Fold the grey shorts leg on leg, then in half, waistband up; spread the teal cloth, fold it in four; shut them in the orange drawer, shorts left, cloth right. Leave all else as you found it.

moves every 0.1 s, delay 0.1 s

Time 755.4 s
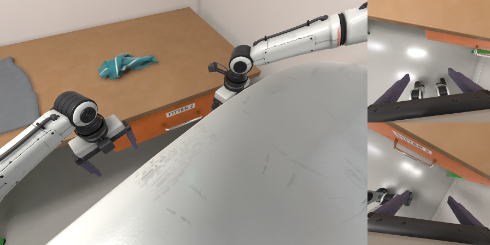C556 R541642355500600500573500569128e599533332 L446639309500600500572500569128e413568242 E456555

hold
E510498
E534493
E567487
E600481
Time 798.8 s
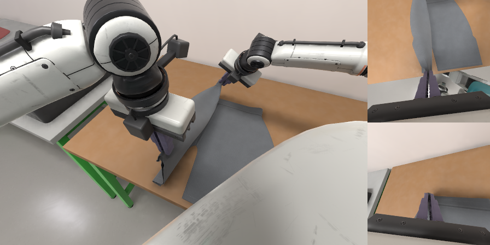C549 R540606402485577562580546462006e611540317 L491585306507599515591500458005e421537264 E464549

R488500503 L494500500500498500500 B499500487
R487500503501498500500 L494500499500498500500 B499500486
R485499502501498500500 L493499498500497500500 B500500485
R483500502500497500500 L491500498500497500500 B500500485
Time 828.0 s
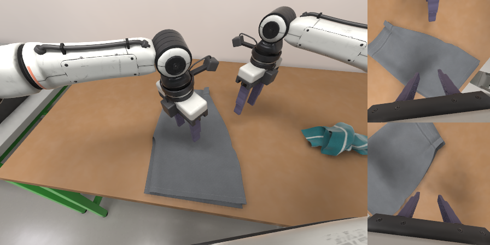C552 R553610355500600500577500563060e606542302 L504608329513599510560500420061e425537296 E491552

R494500493500486500500 L485502510499515504500
R492501492500487500500 L486502510499515503500
R491501492500487500500 L487502510499514503500
R490501492500487500500 L488502510499514503500
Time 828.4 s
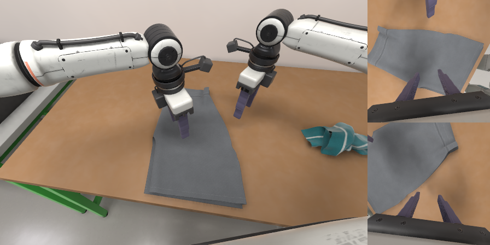C552 R550610352500600500563500578060e606542302 L498608333510599506540501408061e424537296 E491552

R489501493500488500500 L489502510500514503500
R488501493500489500500 L490502511500513503500
R487501493500489500500 L490503511500512503500
R487502492500489500500 L491503511499511502500
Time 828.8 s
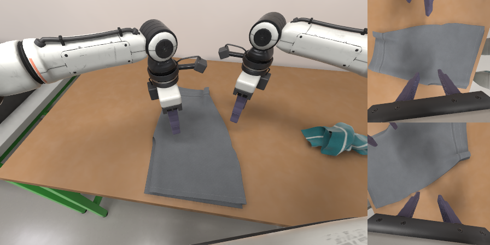C552 R545611349501600500548500588060e605542303 L493609338507600503521502402061e424537296 E491552

R488502492500490500500 L491503511499511502500
R489502493499490500500 L493503511500511502500
R488502493499491500500 L494503510500510502500
R488502493500491500500 L494503510500509502500
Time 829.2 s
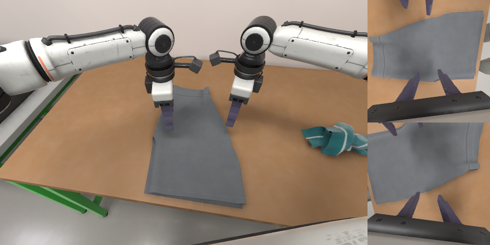C552 R540612345501600500533500594060e603543304 L490611343504600501504501400061e426538296 E491552

R489501494500492500500 L494503510500509502500
R489501494500492501500 L495503510500509502500
R489502494500492501500 L496503510500509502500
R490502495500493500500 L496503509500508502500
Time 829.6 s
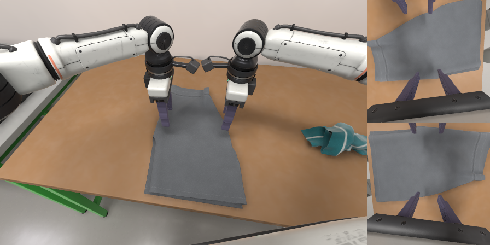C552 R535612343500600500521500598060e601543305 L487612347502600500490500400061e430539297 E491552

R494501497500496500500 L497502506500505501500
R498500499500498500500
hold
R500500500
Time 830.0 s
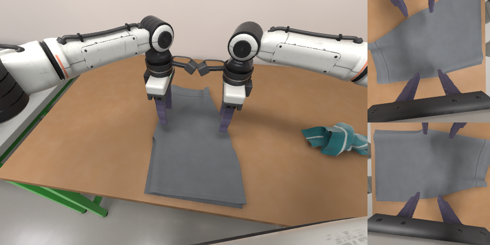C552 R533613342500600500515500599060e599544306 L486613349500600499484500401061e432539297 E491552

R500503500 L500502500
R499515500e499504500 L501514500
R498528500500501500500e496509501 L501528500
R496534501e495513501 L501535501
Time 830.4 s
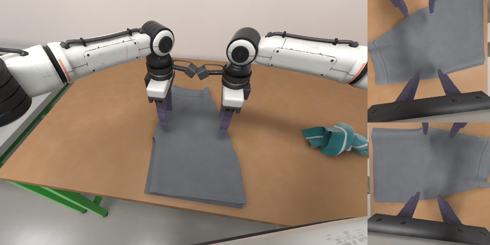C552 R533617342500600500516500599060e599545306 L486617349500600500484500401061e432541297 E491552

R496532500e495514500 L501533501501500501500e505513499
R498519500e499508499 L501520499
R500507500
L500500500
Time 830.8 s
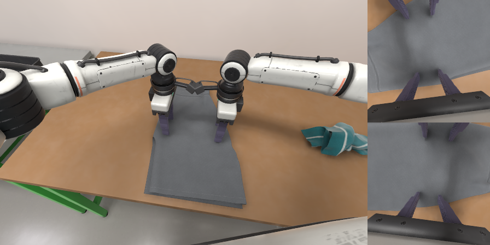C552 R531628341500600500516500599060e597550306 L487628349499600500484500401061e434546297 E491552

hold
hold
R500501500 L500501500
R500502500 L500503500
R500503500 L500505500
